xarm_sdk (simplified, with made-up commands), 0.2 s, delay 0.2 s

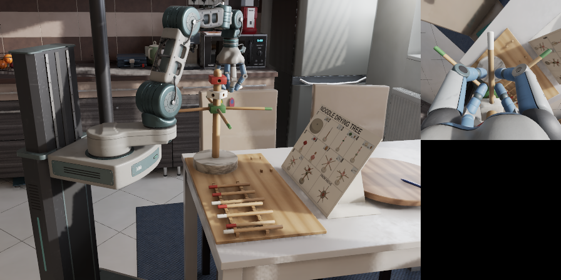R 292 487 1069, 0 2 -100, 53 -85 -1, 30, tips 0 -25 157, 25 0 157, 0 24 157, -24 0 157. Base. Camera 816 -1087 1439, -34 88 -34, 93 36 1
arm.set_servo_cartesian([292.2, 487.3, 1069.4, -179.2, -0.8, 32.3])
arm.set_gripper_position(159)
arm.move_thumb(0.0, -24.8, 157.1)
arm.move_index(24.6, 0.0, 157.0)
arm.move_middle(0.0, 24.2, 156.8)
arm.move_ring(-24.4, 0.0, 156.8)
base.move(0.0, 0.0, 0.0)

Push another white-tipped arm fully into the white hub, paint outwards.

arm.set_servo_cartesian([303.4, 488.0, 1107.9, -180.6, -0.7, 35.4])
arm.set_gripper_position(175)
arm.move_thumb(0.0, -26.1, 157.3)
arm.move_index(25.2, 0.0, 157.6)
arm.move_middle(0.0, 25.1, 157.5)
arm.move_ring(-25.4, 0.0, 157.4)
base.move(0.0, 0.3, 0.0)
